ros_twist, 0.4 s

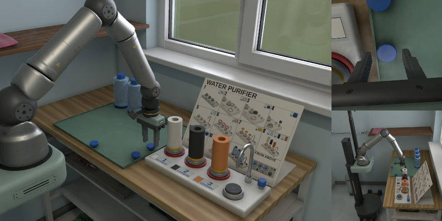R 535 -34 47, 0 0 -100, -1 100 0, 50. Base. Camera -341 -938 765, 66 62 -42, 69 -72 2

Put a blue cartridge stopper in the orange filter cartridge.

twist: {linear: {x: 0.001, y: 0.000, z: -0.035}, angular: {x: 0.00, y: 0.00, z: 0.00}}
gripper: {position: 0.050}
cmd_vel: {linear: {x: 0.000, y: 0.000}, angular: {z: 0.000}}
